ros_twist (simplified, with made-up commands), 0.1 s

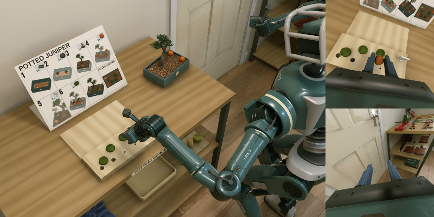R 516 -390 949, 58 -76 -30, -78 -62 4, 42. L 408 595 922, 68 8 -73, 11 -99 0, 26. Base. Camera -286 1052 1957, 49 -46 -74, -68 -73 0

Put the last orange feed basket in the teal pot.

right_twist: {linear: {x: 0.000, y: 0.000, z: 0.000}, angular: {x: 0.00, y: 0.00, z: 0.00}}
right_gripper: {position: 0.042}
left_twist: {linear: {x: 0.080, y: -0.211, z: 0.051}, angular: {x: 0.00, y: 0.00, z: 0.00}}
left_gripper: {position: 0.023}
cmd_vel: {linear: {x: 0.000, y: 0.000}, angular: {z: 0.00}}
